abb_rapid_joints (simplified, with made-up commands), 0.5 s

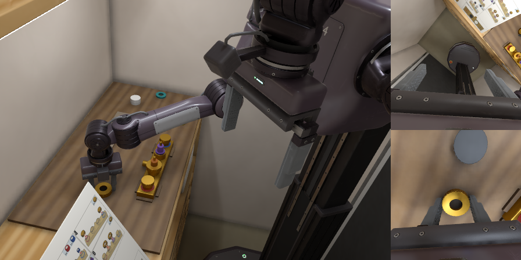R joints 17 -3 -3 63 15 -80 78, 531 -200 27, 0 0 -100, -100 -3 0, 49. L joints 166 48 -132 126 -83 48 164, 354 230 532, 0 0 -100, 19 -98 0, 110. Torso joints 936. Base. Camera 564 512 809, -31 -73 -61, -94 31 11
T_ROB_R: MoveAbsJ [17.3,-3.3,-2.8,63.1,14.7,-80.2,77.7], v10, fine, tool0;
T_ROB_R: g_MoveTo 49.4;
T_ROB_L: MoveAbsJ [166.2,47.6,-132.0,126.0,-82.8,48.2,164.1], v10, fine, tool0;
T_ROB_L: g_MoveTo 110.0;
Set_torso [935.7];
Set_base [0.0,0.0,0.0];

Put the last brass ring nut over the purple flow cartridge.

T_ROB_R: MoveAbsJ [11.5,-1.5,-4.0,75.8,16.1,-87.0,76.5], v150, fine, tool0;
T_ROB_R: g_MoveTo 37.7;
T_ROB_L: MoveAbsJ [166.3,47.7,-131.9,126.2,-82.9,48.3,164.2], v10, fine, tool0;
